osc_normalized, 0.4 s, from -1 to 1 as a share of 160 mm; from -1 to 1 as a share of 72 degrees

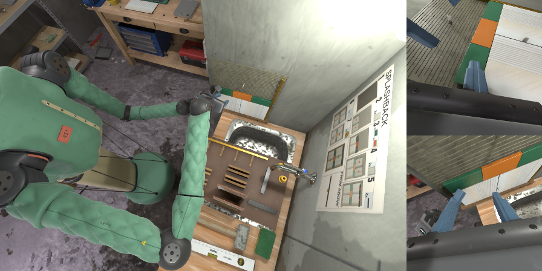R 796 120 271, 46 58 -68, 78 -63 0, 68. L 797 188 210, 97 10 22, 22 2 -98, 0. Base. Camera 735 -379 1053, -5 38 -93, 99 -12 -10

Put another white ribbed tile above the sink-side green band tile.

[-0.100, -0.501, 0.006, -0.001, -0.006, -0.222, 0.27, -0.099, -0.077, 0.009, 0.000, 0.000, 0.000, 1.00, 0.000, 0.000, 0.000]
